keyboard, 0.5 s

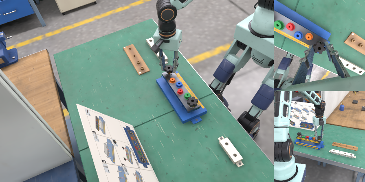R 39 737 702, 0 100 0, -92 0 38, 38. Camera 841, -11 78 62, 99 13 0

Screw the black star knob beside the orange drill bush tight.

> e18 x37
